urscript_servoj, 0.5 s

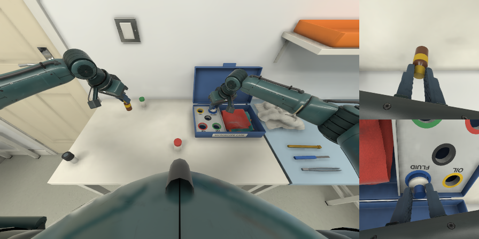R joints 72 39 -78 87 66 -71 30, 583 -180 65, 34 13 -93, -31 95 2, 24. L joints 85 58 -82 107 76 -71 30, 525 238 158, 40 -16 -90, 35 94 0, 18. Torso joints 345. Base. Head 0 48. Camera 108 0 491, 67 0 -74, 0 -100 0
servoj([1.2496, 0.6863, -1.3532, 1.5232, 1.1550, -1.2336, 0.5274]) # right
rq_move(199) # right
servoj([1.4791, 1.0175, -1.4385, 1.8722, 1.3277, -1.2428, 0.5215]) # left
rq_move(213) # left
set_torso([0.345])
set_base([0.000, 0.000, 0.0000])
set_head([0.0003, 0.8376])

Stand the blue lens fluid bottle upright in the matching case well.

servoj([1.2536, 0.6929, -1.3498, 1.5351, 1.1580, -1.2399, 0.5307]) # right
rq_move(181) # right
servoj([1.4794, 1.0081, -1.4385, 1.8719, 1.3238, -1.2456, 0.5305]) # left
rq_move(219) # left
set_base([0.000, 0.000, 0.0001])
set_head([-0.0018, 0.8362])
